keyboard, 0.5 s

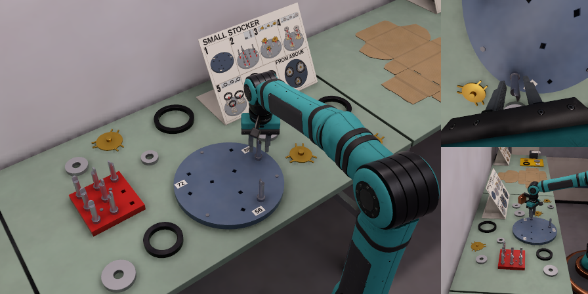R 96 1029 1064, 0 100 0, -100 0 2, 36. Camera 1899, -1 69 72, 100 2 0

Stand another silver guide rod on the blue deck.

> a33 r99 s6
